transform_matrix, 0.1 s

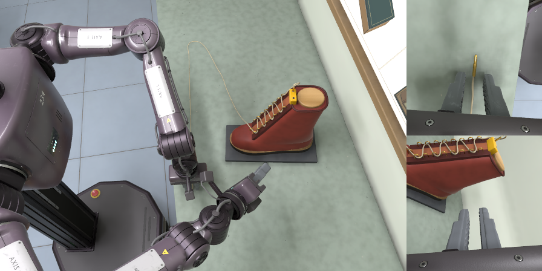R 658 -109 260, 61 73 -31, 49 -4 87, 12. L 455 -43 25, 0 0 -100, -100 -1 0, 22. Base. Camera 565 -500 1103, -5 51 -86, 100 -3 -8
right matrix: -0.628 0.487 0.607 0.658 0.679 -0.039 0.733 -0.109 0.381 0.873 -0.306 0.260; gripper: 0.012
left matrix: 0.015 -1.000 -0.002 0.455 -1.000 -0.015 0.003 -0.043 -0.003 0.002 -1.000 0.025; gripper: 0.022
base: 0.000 0.000 0.000

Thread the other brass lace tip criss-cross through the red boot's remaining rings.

right matrix: -0.628 0.487 0.607 0.658 0.679 -0.038 0.733 -0.109 0.380 0.873 -0.307 0.260
left matrix: 0.015 -1.000 -0.001 0.455 -1.000 -0.015 0.003 -0.042 -0.003 0.001 -1.000 0.024
